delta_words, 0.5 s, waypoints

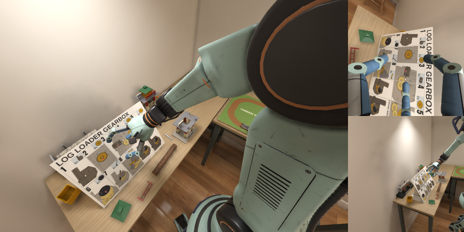R -196 447 259, -74 64 -21, -52 -34 79, 86, tips 0 -51 146, 44 25 147, -44 25 147. Base. Camera 719, 0 74 67, 100 0 0

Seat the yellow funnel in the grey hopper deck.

R left 121 down 42 near 138 tipaway 6 ccw 12 tipright 27 open 1t500500500i500500500m500500500
